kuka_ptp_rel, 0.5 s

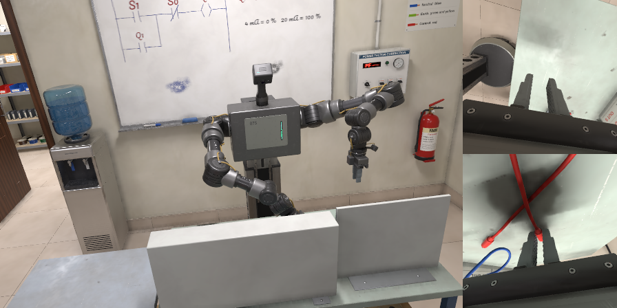R joints 80 6 -111 85 -30 -2 79, 506 105 23, 3 60 -80, -100 6 0, 11. L joints 126 55 -123 131 -75 13 72, 400 360 211, 0 0 -100, 100 0 0, 24. Torso joints 737. Base. Camera 1724 -261 960, -92 4 -39, 8 99 -9

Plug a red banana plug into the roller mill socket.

R: PTP_REL {A1 13.99, A2 4.59, A3 6.27, A4 13.88, A5 -12.09, A6 -0.08, A7 17.62}
R: GRIP(0.0)
L: PTP_REL {A1 -0.17, A2 -0.08, A3 0.00, A4 -0.01, A5 0.07, A6 -0.14, A7 0.08}
SET_torso({t1 1.0})
